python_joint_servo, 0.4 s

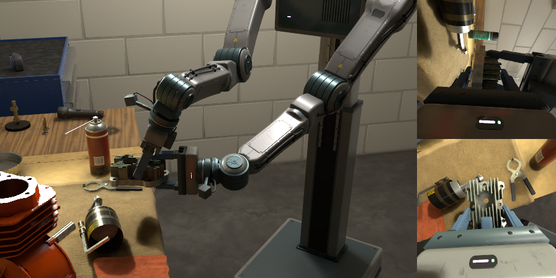R joints 52 -14 46 -32 -89 -112, 799 -157 136, 21 -37 -91, -87 -50 0, 73. L joints 44 -16 28 94 -48 -23, 791 -142 125, 49 -87 0, 0 0 100, 66. Torso joints 888. Camera 1632 598 709, -76 -51 -41, -56 83 -1
right.servo_j([0.908, -0.239, 0.800, -0.559, -1.557, -1.950])
right.gripper.move(0.073)
left.servo_j([0.760, -0.276, 0.493, 1.640, -0.842, -0.404])
left.gripper.move(0.066)
torso.move(0.888)

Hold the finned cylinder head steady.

right.servo_j([0.906, -0.240, 0.806, -0.562, -1.561, -1.952])
right.gripper.move(0.063)
left.servo_j([0.754, -0.278, 0.503, 1.630, -0.839, -0.393])
left.gripper.move(0.036)
